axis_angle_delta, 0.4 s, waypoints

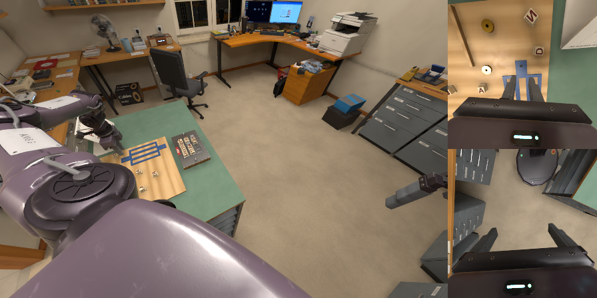R 386 -217 380, 0 0 -100, 0 100 0, 110. L 208 747 77, 0 -1 -100, 59 81 0, 26. Base. Head 35 50. Camera 116 47 662, 52 37 -77, 57 -82 0

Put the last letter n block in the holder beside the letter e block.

right position: 0.0 0.0 0.0
left position: -8.0 6.6 -0.8; rotation: 0.01 -0.01 -1.00 28.2
base: 0.0 0.0 0.0
head: -0.1 0.0
